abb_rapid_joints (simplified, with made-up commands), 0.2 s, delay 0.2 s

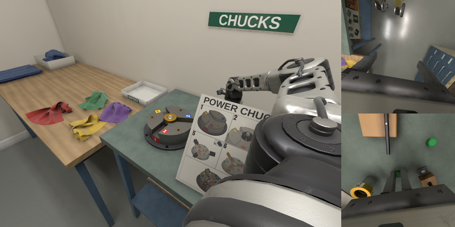R joints 85 93 -119 57 -70 62 -25, 237 -703 875, 0 0 -100, -26 -97 0, 15. L joints 154 38 -118 95 138 -103 50, 357 188 1308, 0 0 -100, 0 100 0, 110. Torso joints 469. Base. Head -53 36. Camera 93 -70 1358, 49 -65 -58, -79 -61 0
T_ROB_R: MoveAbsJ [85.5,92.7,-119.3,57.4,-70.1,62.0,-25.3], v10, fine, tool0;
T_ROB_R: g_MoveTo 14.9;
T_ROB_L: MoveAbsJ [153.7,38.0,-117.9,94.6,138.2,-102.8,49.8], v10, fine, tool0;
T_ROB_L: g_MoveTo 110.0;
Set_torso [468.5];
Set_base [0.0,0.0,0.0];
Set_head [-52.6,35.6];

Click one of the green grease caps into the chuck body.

T_ROB_R: MoveAbsJ [87.1,94.6,-115.8,59.8,-74.6,65.5,-23.2], v80, fine, tool0;
T_ROB_R: g_MoveTo 0.0;
T_ROB_L: MoveAbsJ [153.7,38.1,-117.9,94.7,138.2,-102.8,49.8], v10, fine, tool0;
Set_head [-52.6,35.5];
